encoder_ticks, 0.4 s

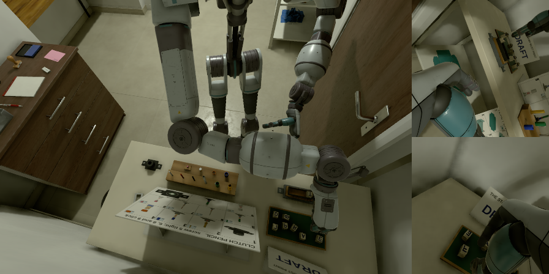R joints 57 7 -71 88 9 -92 84, 677 169 80, 4 4 -100, 96 -28 3, 13, tips 21 34 153, 23 81 154, 9 55 92. L joints -31 35 -15 122 38 -7 85, 327 121 14, 36 -92 -15, -79 -38 47, 119, tips 21 14 152, 30 -130 154, 6 -130 154. Torso joints 557. Base. Camera 725 -146 890, -46 -4 -89, 10 99 -10
2701,2122,1245,3044,2145,997,3001,13,21,34,153,23,81,154,9,55,92,1700,2449,1878,3438,2482,1964,3016,119,21,14,152,30,-130,154,6,-130,154,557,0,0,2048

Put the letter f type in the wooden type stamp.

2721,2109,1238,2996,2150,1005,2974,13,21,34,154,23,81,154,9,55,92,1700,2450,1878,3438,2483,1965,3016,119,21,13,152,30,-130,154,6,-130,154,557,0,0,2048
